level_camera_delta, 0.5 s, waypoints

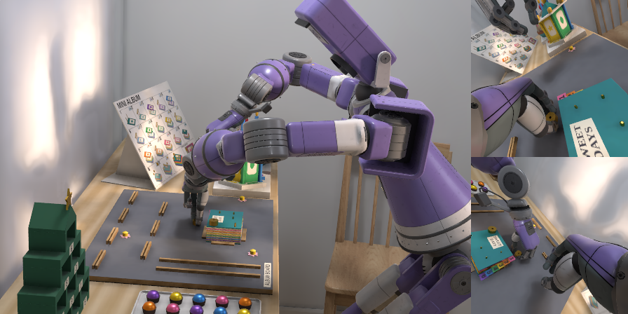R -9 590 1961, 0 100 -1, -93 0 -38, 13, tips 15 33 124, 23 61 125, 6 61 125, -10 41 66. L -61 730 1849, 0 100 0, 16 0 -99, 15, tips 15 -31 124, 24 -60 126, 6 -62 125, -10 -40 62. Base. Camera 763, 2 28 96, 100 -6 0

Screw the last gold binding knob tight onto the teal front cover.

R506509484495502498501t500500500m500500500r500500500 L518428481500488500485t502487496i499506498m500507498r500499496 B500500500
